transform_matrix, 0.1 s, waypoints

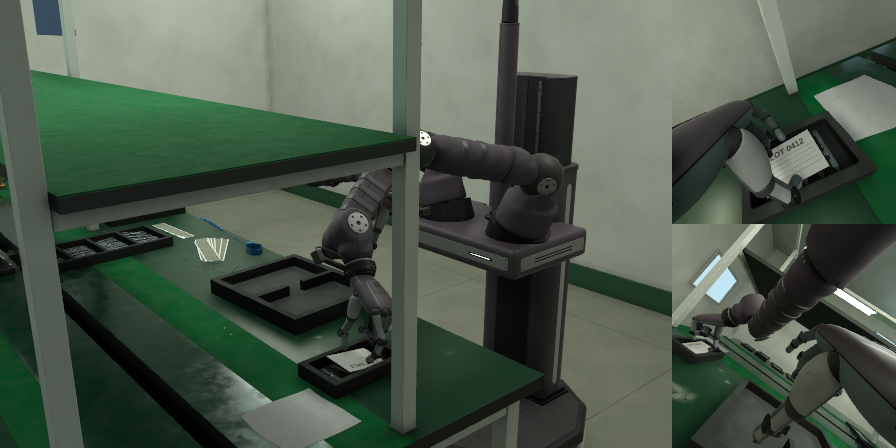R 529 29 150, 74 20 -64, 62 17 76, 82, tips 15 -24 137, 15 110 140, 7 35 79, -9 32 70, -22 32 62. L 768 308 39, 31 1 -95, 4 -100 0, 37, tips 15 -6 133, 15 -78 134, 7 -38 66, -9 -37 57, -23 -36 52. Camera 1544 1262 671, -58 -76 -29, -79 61 -2
right matrix: -0.262 0.622 0.738 0.529 0.965 0.166 0.202 0.029 0.003 0.765 -0.644 0.150; gripper: 0.082; thumb: 0.015 -0.024 0.137; index: 0.015 0.110 0.140; middle: 0.007 0.035 0.079; ring: -0.009 0.032 0.070; little: -0.022 0.032 0.062
left matrix: 0.951 0.040 0.306 0.768 0.040 -0.999 0.008 0.308 0.306 0.005 -0.952 0.039; gripper: 0.037; thumb: 0.015 -0.006 0.133; index: 0.015 -0.078 0.134; middle: 0.007 -0.038 0.066; ring: -0.009 -0.037 0.057; little: -0.023 -0.036 0.052

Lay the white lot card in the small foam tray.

right matrix: -0.262 0.623 0.737 0.529 0.965 0.166 0.202 0.030 0.004 0.765 -0.644 0.150; thumb: 0.015 -0.025 0.137; index: 0.015 0.109 0.140
left matrix: 0.954 0.040 0.299 0.768 0.040 -0.999 0.005 0.308 0.299 0.008 -0.954 0.039; gripper: 0.041; thumb: 0.015 -0.003 0.137; index: 0.015 -0.080 0.139; middle: 0.007 -0.037 0.069; ring: -0.009 -0.036 0.060; little: -0.023 -0.035 0.054
